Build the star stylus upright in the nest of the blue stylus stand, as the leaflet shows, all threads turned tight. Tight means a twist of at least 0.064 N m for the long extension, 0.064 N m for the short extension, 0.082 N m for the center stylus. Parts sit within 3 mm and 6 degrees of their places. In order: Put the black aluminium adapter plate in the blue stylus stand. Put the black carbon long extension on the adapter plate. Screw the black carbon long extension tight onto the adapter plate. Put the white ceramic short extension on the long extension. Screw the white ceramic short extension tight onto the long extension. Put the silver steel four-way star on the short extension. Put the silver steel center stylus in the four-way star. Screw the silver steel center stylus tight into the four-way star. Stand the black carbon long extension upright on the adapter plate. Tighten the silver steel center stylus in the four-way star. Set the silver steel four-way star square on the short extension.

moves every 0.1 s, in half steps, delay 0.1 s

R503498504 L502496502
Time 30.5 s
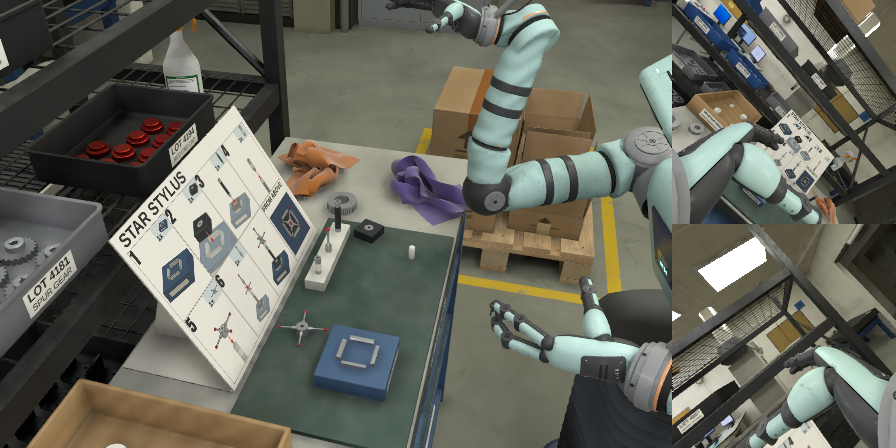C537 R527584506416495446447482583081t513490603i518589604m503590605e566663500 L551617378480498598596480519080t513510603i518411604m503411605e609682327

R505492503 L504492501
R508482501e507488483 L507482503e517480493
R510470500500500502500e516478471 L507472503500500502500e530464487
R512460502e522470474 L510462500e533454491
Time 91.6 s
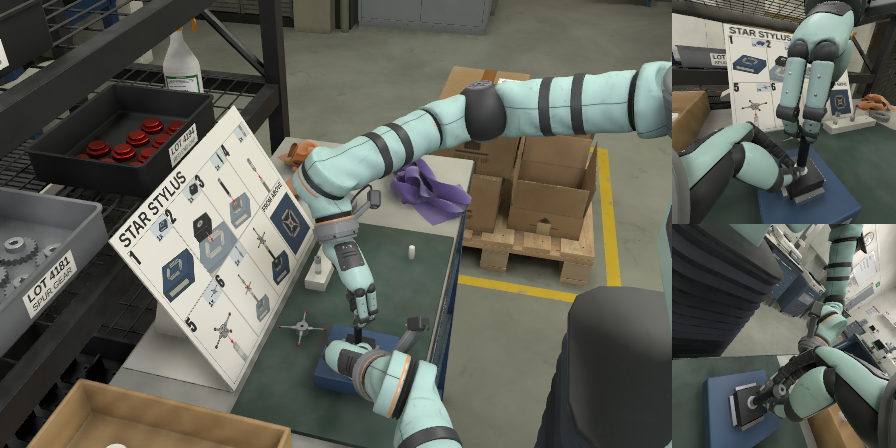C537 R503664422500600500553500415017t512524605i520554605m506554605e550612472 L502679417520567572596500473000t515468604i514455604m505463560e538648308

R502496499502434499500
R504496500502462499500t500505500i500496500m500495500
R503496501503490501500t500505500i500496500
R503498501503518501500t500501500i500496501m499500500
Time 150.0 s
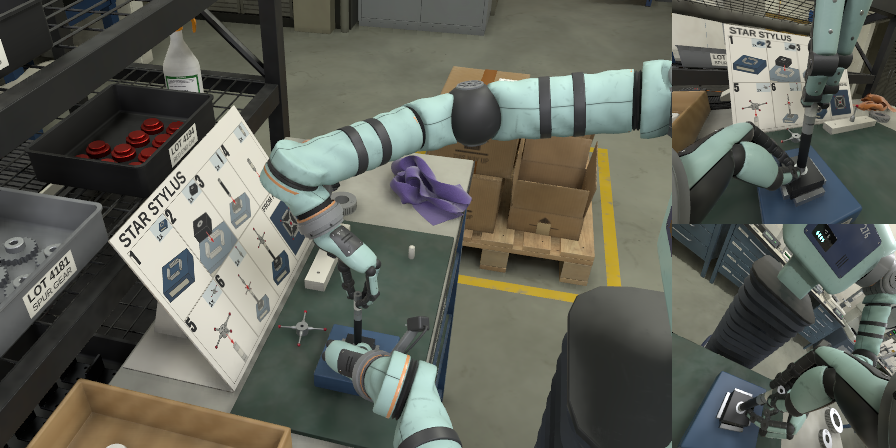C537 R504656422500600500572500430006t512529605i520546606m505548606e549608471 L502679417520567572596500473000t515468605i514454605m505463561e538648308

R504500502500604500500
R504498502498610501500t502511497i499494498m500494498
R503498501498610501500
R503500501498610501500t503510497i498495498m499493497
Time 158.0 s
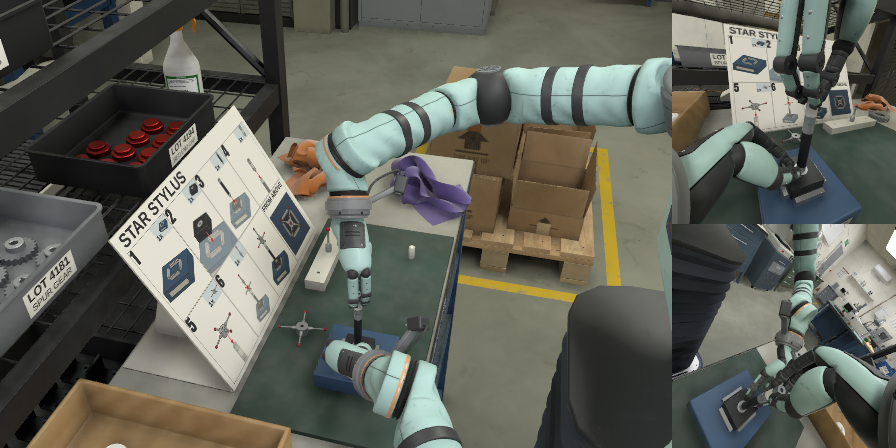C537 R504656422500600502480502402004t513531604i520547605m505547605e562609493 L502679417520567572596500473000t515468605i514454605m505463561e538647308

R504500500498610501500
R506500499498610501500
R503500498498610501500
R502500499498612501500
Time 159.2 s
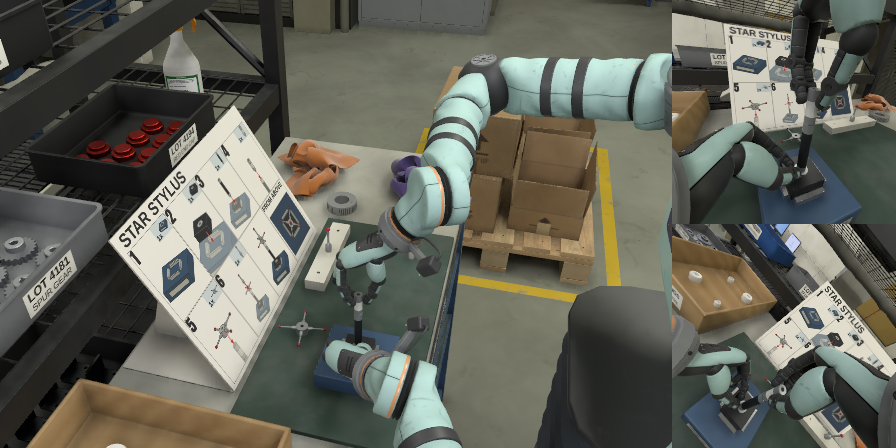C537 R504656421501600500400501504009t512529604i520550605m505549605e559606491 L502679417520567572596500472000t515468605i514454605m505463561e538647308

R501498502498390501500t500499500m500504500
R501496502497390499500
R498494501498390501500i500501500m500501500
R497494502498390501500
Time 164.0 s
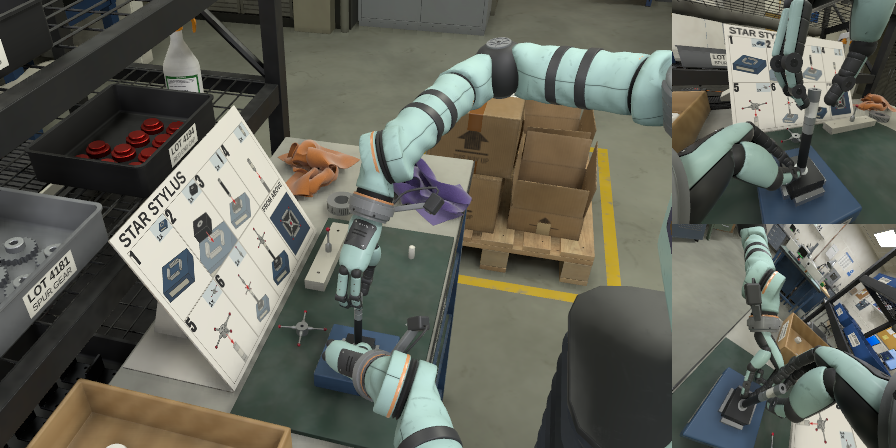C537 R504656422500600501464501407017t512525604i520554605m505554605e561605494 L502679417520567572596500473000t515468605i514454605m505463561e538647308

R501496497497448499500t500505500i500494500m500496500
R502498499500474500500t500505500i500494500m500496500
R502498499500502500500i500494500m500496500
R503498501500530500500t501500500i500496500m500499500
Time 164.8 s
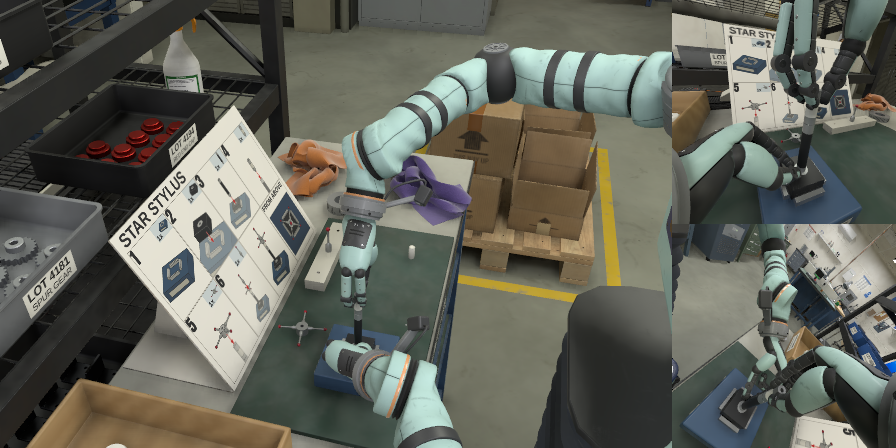C537 R504656422501600501450501413004t512531604i520547605m505549605e562600496 L502679417520567572596500473000t515468605i514454605m505463561e538647308

R502498499498598501500t502509497i499494498m500495498
R502498499500598500500
R501498497501598502500
R501500497501600502500
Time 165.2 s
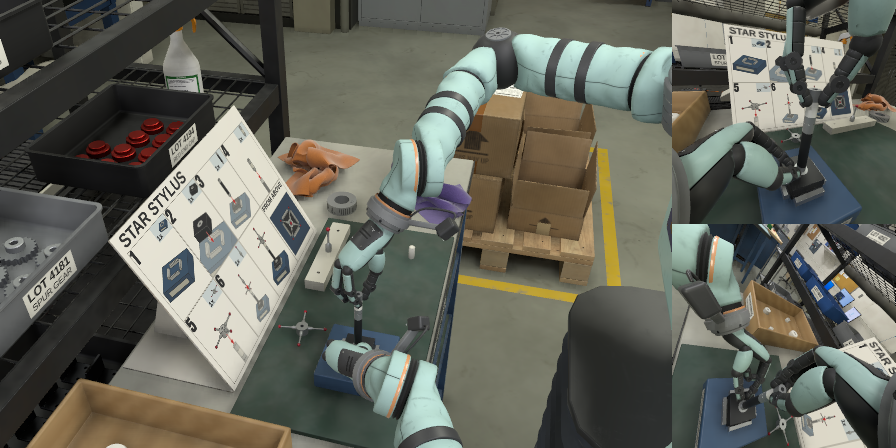C537 R504656422501600500405501470004t512532604i520547605m506550605e559599493 L502679417520567572596500473000t515468605i514454605m505463561e538648308

R500498500501592502500t501505499i499497499m500496499
R500498500503574501500t500501500i500499500m500499500
R500498500503544501500t500499500i500501500m500501500
R503498501502496499500i500502500m500502500
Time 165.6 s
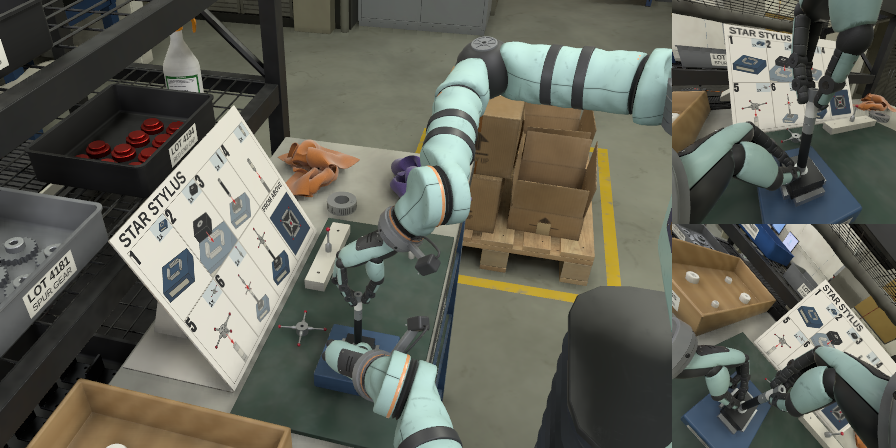C537 R504656421500600499405500530005t512531604i521546605m506549605e553597483 L502679417520567572596500473000t515468605i514454605m505463561e538648308

R504498502500452500500t500499500i500503500m500503500
R504498502500422500500t500498500i500504500m500503500
R502498503500406500500t500496500i500505500m500505500
R502498503500402500500m500503500
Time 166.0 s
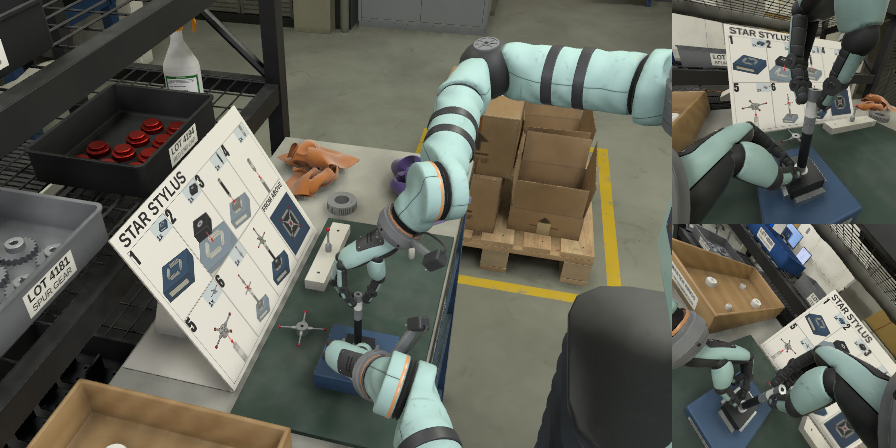C537 R504656421501600500400501491010t512529604i521550605m506553605e559600492 L502679417520567572596500473000t515468605i514454605m505463561e538647308

R501496502498402501500t500498500m500501500
R500496500497400499500t501499500i500502500
R498496501497400499500t501499500
R498494501498402501500t501498500
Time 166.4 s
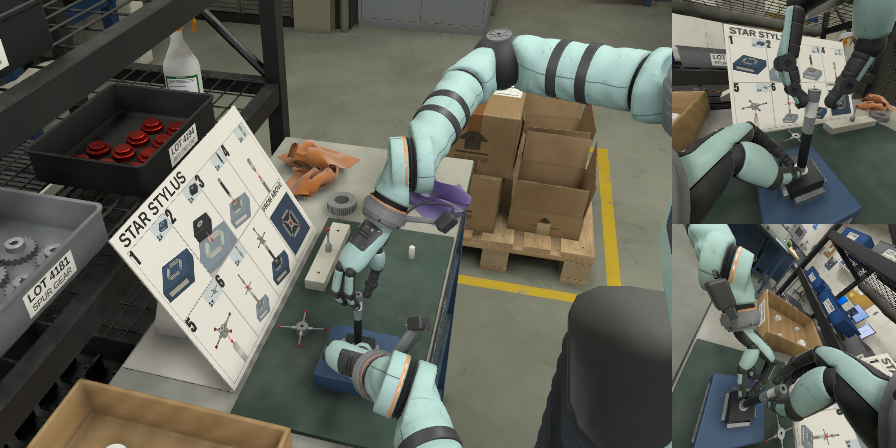C537 R504656422501600502433502426015t512526604i521553605m506554605e562599496 L502679417520567572596500473000t515468605i514454605m505463561e538647308

R500494500497408502500t500504500i499495500m500496500
R501496497496424500500m500495500
R501496497497448499500i500494500m500495500
R502496499499476498500t500504500i500494500m500495500
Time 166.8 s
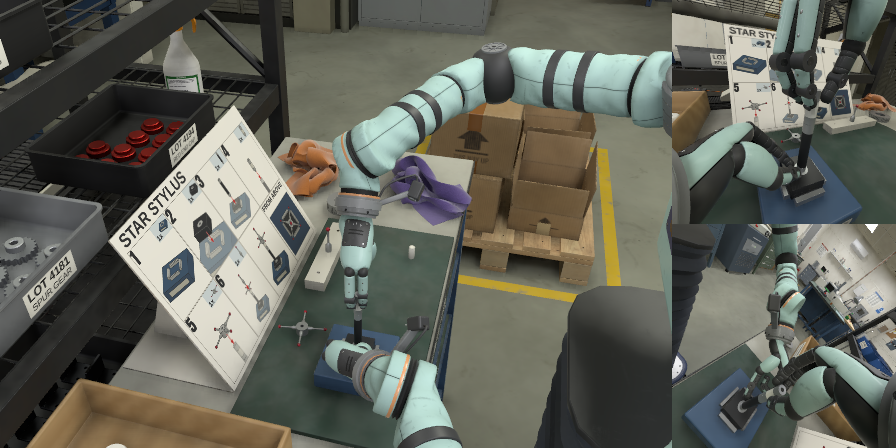C537 R504656422500600500489500401009t512529604i520550606m506551605e559605491 L502679417520567572596500473000t515468605i514454605m505463561e538647308

R502498499500502500500t500504500i500494500m499500500
R503498501500530500500t500499500i500494500
R501498502500556500500t501504499i499498499m500497499
R501500502502578499500t501508497i499497498m500494498
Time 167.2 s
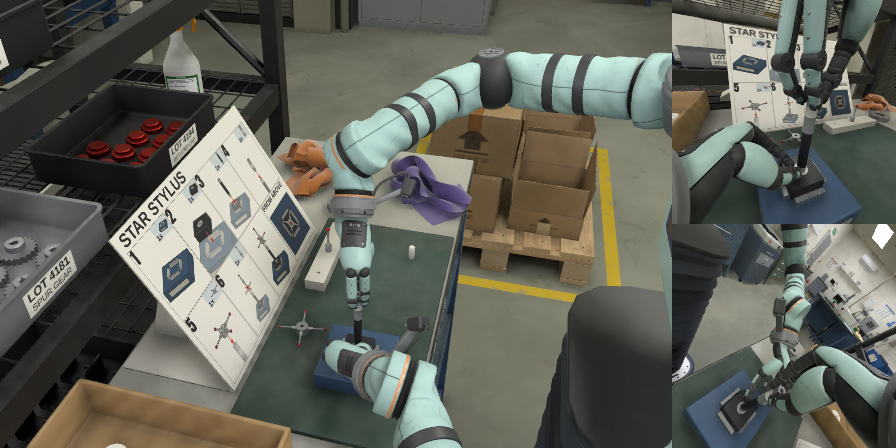C537 R504656422500600500479500402006t512530605i521546607m505551606e561603494 L502679417520567572596500473000t515468605i514454605m505463561e538648308

R503500501502592499500t502511496i498495496m500493497
R503500501501596502500i499496497e506468510
R502500499499596503500t502511497i498494497m499492497
R502498499498598501500
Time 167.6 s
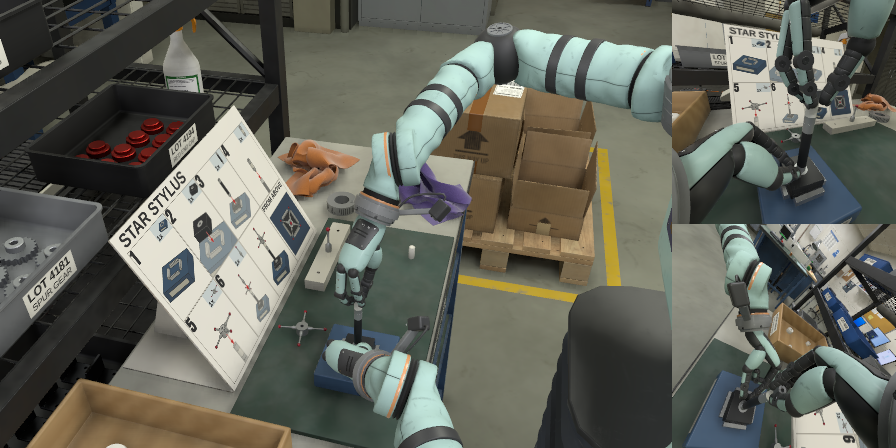C537 R504656422501600501422501437003t512532604i520545605m506550605e562596496 L503679417520567572596500473000t515468605i514454605m505463561e538647308

R500498500500600500500
R500500500501600502500
R500500500501592502500t501506498i499496498m500495498
R500498500503574501500t500501500i500499500m501500500
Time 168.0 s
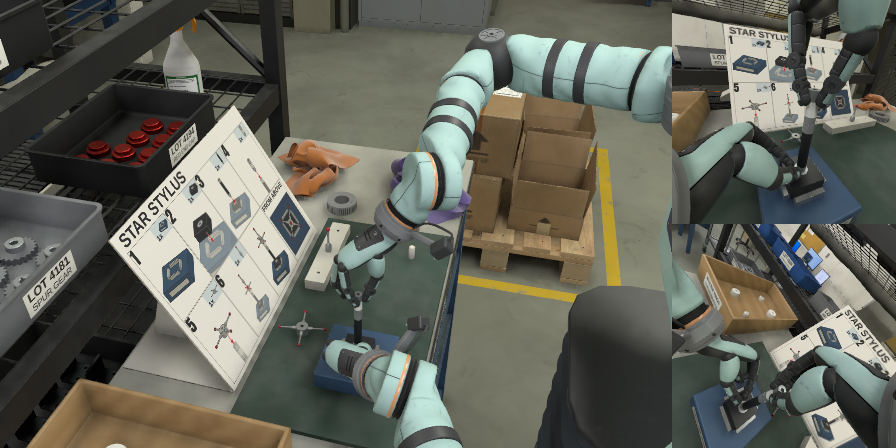C537 R504656421500600499400501507003t512531604i520545606m505548605e555596487 L503679417520567572596500473000t515468605i514454605m505463561e538647308

R501498502503552501500t500499500i500501500m500502500
R503500501503526501500t500499500i500502500m500503500
Rt500499500i500503500m499503500
Rt500498500i500503500m500503500
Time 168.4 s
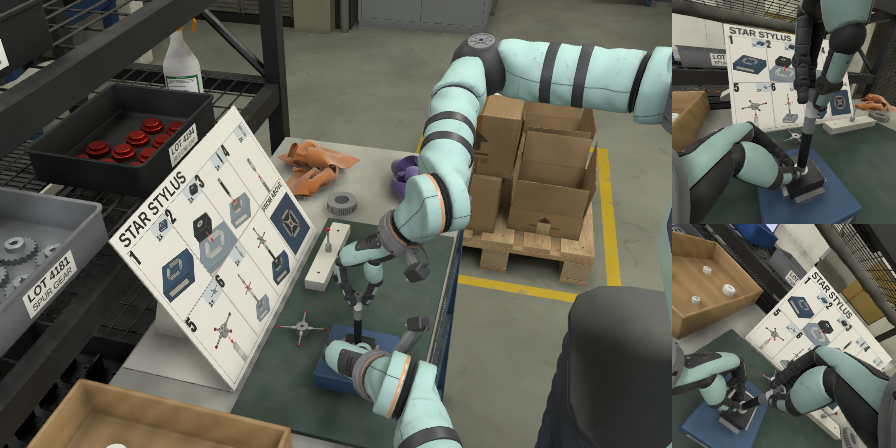C537 R504656421500600500407500538007t512530605i520546606m505551605e551595481 L502679417520567572596500472000t515468605i514454605m505463561e538647308

Rt501495500i500509500m500506500
Ri500509499m501503500
Ri500507499m500501500
Ri500502500m500499500
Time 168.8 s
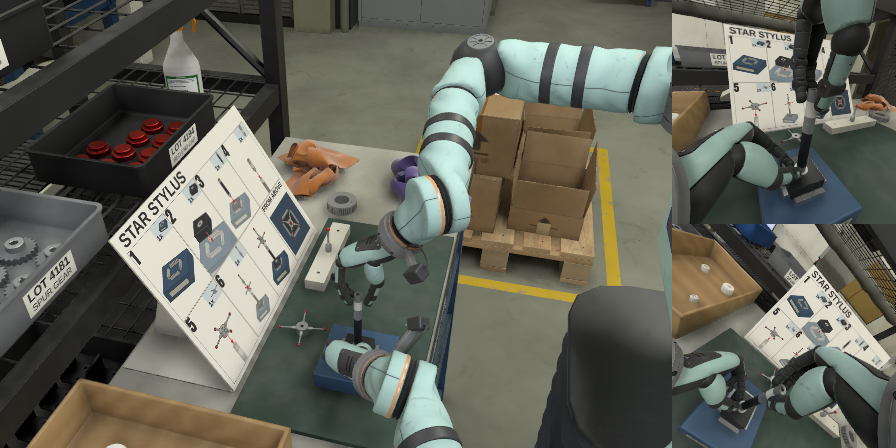C537 R504657421500600500407500538017t512526605i520555605m505555606e551595481 L502679417520567572596500473000t515468605i514454605m505463561e538647308

R503496501500498500500i500499501
R501496502500492500500
R500496500500472500500i500498500
R502496499500448500500e523506540
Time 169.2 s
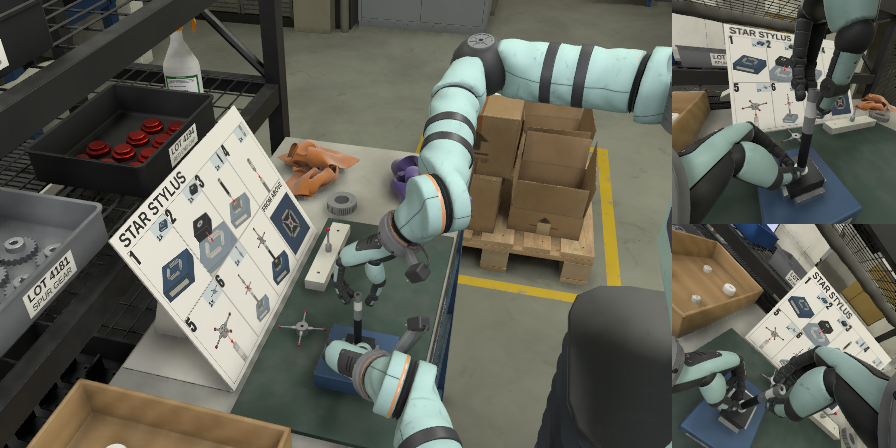C537 R504656421500600500405500532018t512525605i520555606m505554605e553596483 L502679417520567572596500473000t515468605i514454605m505463561e538647308

R502498503500430500500
R502498503499418498500
R502496503497412499500
R501496502498410501500t500502500i500498500m500498500
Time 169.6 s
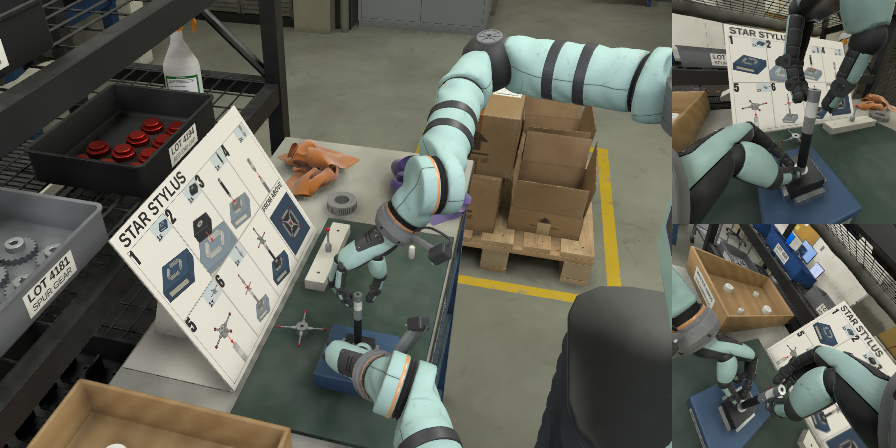C537 R504656422501600501405501470017t513525605i520554605m505554605e560597493 L502679417520567572596500473000t515468605i514454605m505463561e538648308

R500496500498424501500t500506500i500494500m500495500
R500496500498446501500m500495500
R498496501498470501500t500506500i500494500m500494500
R500496500t500505500i500494500m500494500
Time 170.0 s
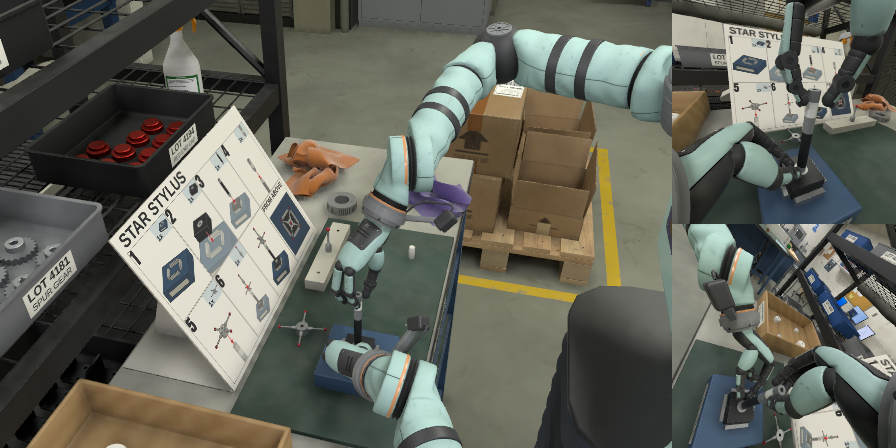C537 R504656422500600501425500434008t513529605i520549606m505550606e562596496 L502679417520567572596500473000t515468605i514454605m505463561e538648308

R502496499497498499500t500501500i500499500m500494500
Rt500504499i499497499m500499499
R503498501500500500500t501510496i498495497m500497497
Rt501515494i498493497m500496496
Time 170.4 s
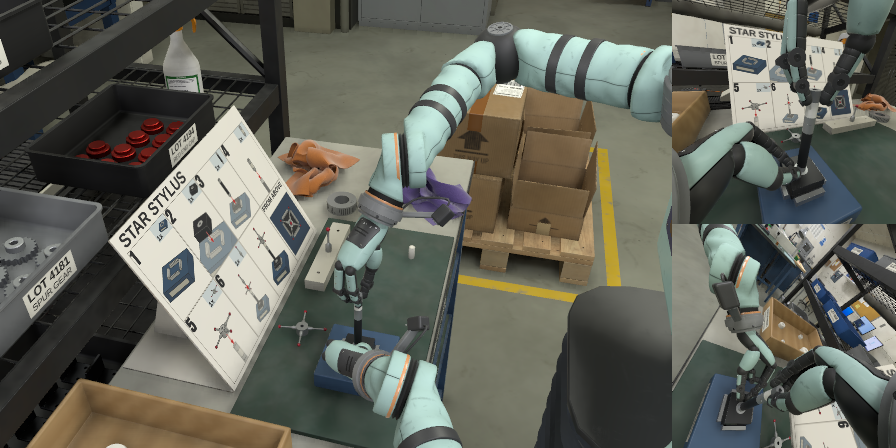C537 R504656422500600500427500432005t513531605i520547606m505547606e562596497 L502679417520567572596500473000t515468605i514454605m505463561e538648308

Rt501513495m500495497
Rm500494497
R502498499500512500500t501511496
R502498499502542499500
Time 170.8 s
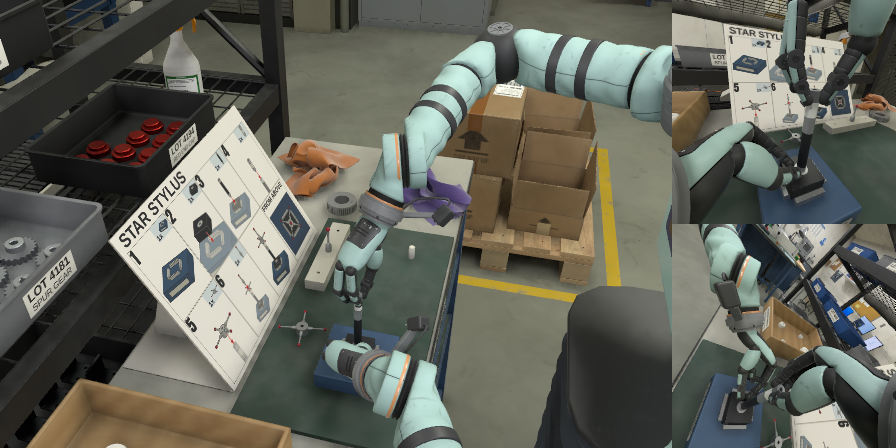C537 R504656422500600500424500435004t513532604i520547605m505548605e562596497 L502679417520567572596500473000t515468605i514454605m505463561e538648308

R502498499502566499500
R502498499500574500500t501513496i498493498m499492497
R502498499500570500500t502515494i498492497m499492496
R502498499501562502500t502516494i498491497m499491496
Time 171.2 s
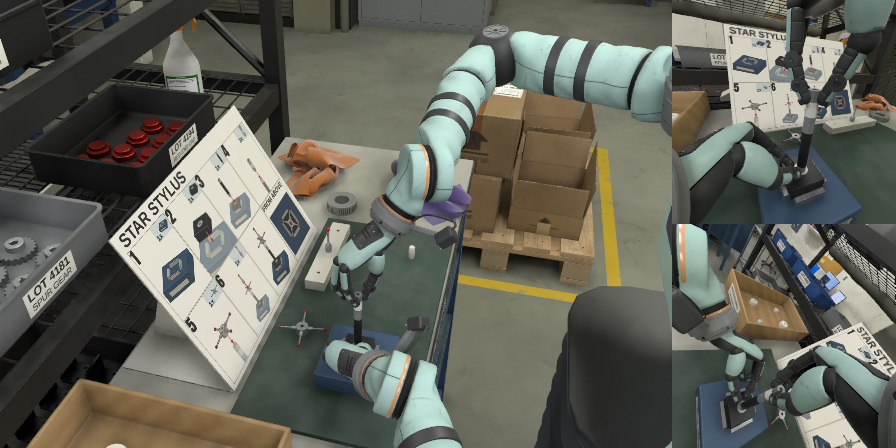C537 R504656422501600500402501481003t511532604i520547606m505548605e559596492 L502679417520567572596500473000t515468605i514454605m505463561e538648308

R502498499501550502500t503514495i499493497m500492496
R502496499500540500500t504512496i499494498
R500496500500532500500t505511496i499495498m500493497
R500498500500528500500
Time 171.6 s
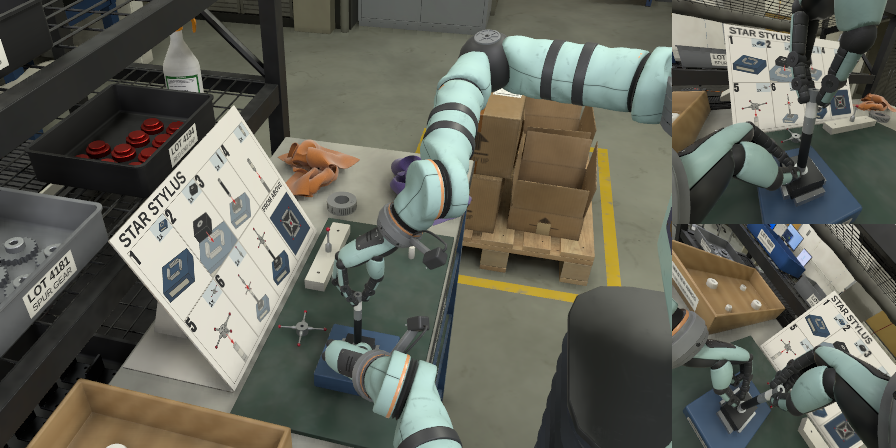C537 R504656421500600499401500516002t510532604i521545605m505548605e555596487 L502679417520567572596500473000t515468605i514454605m505463561e538648308

R502498499502524499500
R502496499502520499500
R502496499500518500500
R503498501500516500500
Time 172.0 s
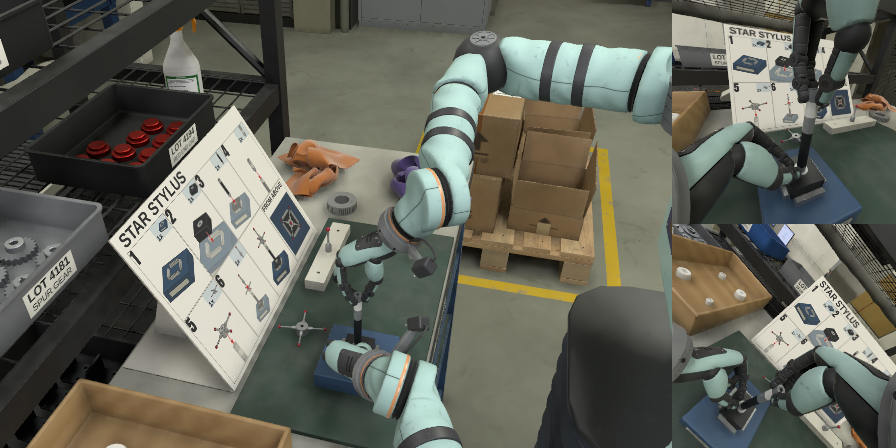C537 R504656421500600500404500529002t510532604i521545605m505548605e552595483 L502679417520567572596500473000t515468605i514454605m505463561e538648308

R501498502500512500500t507511496
R500496500500510500500t507513496i498495498m500492496
R500496500500508500500t508514495i498494498m500491496
Rt508516494i497493497m500490495
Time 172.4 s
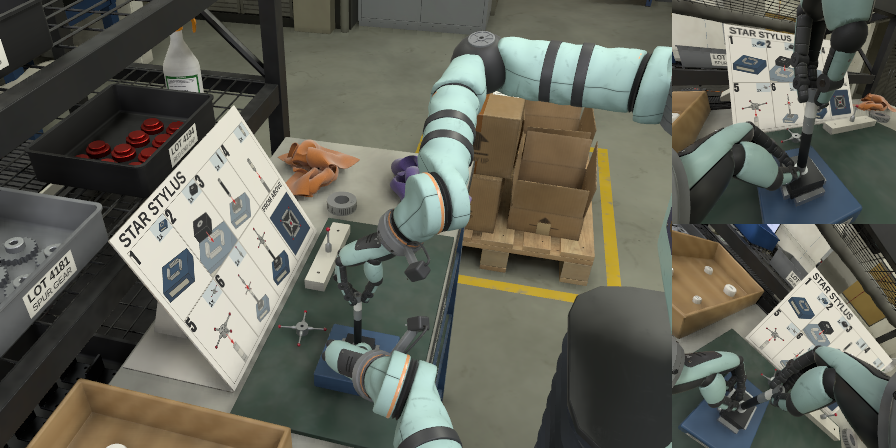C537 R504656421500600500407500537002t510532604i521545605m505548605e551594481 L502679417520567572596500473000t515468605i514454605m505463561e538648308

R503498501500502500500
Rt508516494m499490495
Rt509516494m499491495
R500496500500498500500t505510497i498495498m499494497
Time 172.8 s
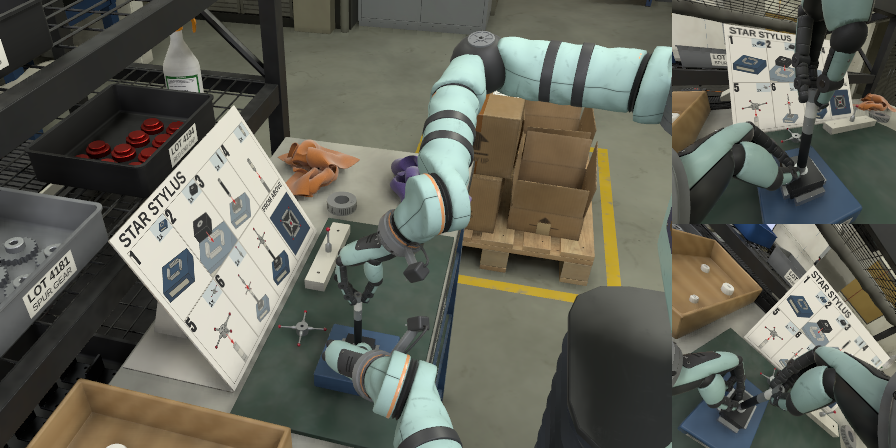C537 R504656421500600500407500538002t510532604i521546605m505548605e551594481 L502679417520567572596500473000t515468605i514454605m505463561e538648308

R500498500500496500500t501502500i500499500m500499500
R500498500500484500500t500499500i500501500m501501500
R503498501500460500500t500499500i500502500m501502500
R503498501498438501500t501498500i500503500m501502500e529510546
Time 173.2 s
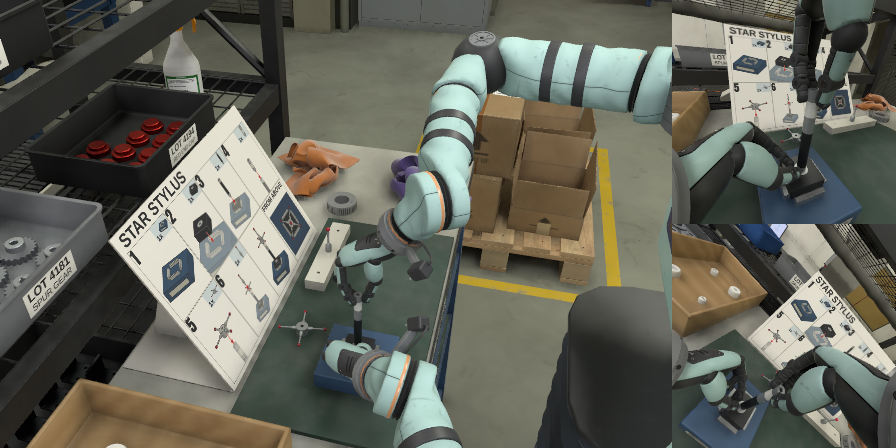C537 R504656421500600500403500523005t509530604i521547605m506549606e553595484 L502679417520567572596500472000t515468605i514454605m505463561e538648308

R501498502498424501500t501498500i500503500m500503500
R501498502500414500500t502494500i500507500m500506500
R503498501499410498500
R501496502497418499500t502506500i499495500m499494499
